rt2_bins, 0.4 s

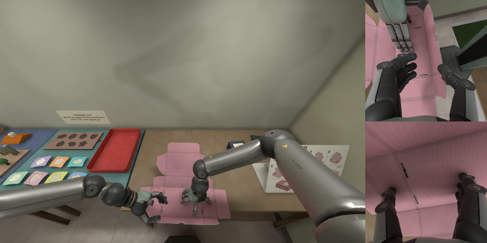R 357 -74 17, 3 0 -100, 17 99 1, 126, tips 0 -76 145, 23 74 146, 0 74 147, -23 74 147. L 294 108 113, -3 -67 -74, -96 22 -16, 44, tips 0 34 145, 23 -28 147, 0 -28 147, -23 -28 147. Base. Head 0 41. Camera 135 1 801, 75 0 -66, 0 -100 0

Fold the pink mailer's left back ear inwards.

0 128 128 128 128 128 128 18 128 128 128 128 128 128 128 128 128 128 128 128 177 184 121 112 193 150 183 128 121 128 128 129 128 128 129 128 128 129 128 128 128 128 128 128
